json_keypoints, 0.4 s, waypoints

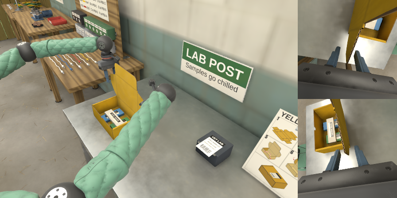R 969 7 167, -17 62 -76, 97 24 -2, 39. L 888 344 170, 2 -18 -98, -97 -24 2, 40. Base. Camera 697 -720 787, 30 75 -59, 93 -38 -1
{"right": {"points": [989.2, -68.4, 258.4, 940.2, -0.5, 167.4, 997.7, 13.6, 166.3]}, "left": {"points": [885.4, 365.6, 287.7, 859.1, 337.4, 170.2, 917.0, 351.5, 169.0]}, "base": [0.0, 0.0, 0.000]}

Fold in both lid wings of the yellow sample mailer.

{"right": {"points": [989.6, -67.5, 258.0, 959.4, 4.9, 166.6, 979.1, 9.7, 166.2]}, "left": {"points": [885.7, 365.2, 287.3, 878.7, 341.7, 169.5, 898.1, 346.4, 169.1]}, "base": [-0.1, 0.0, 0.000]}
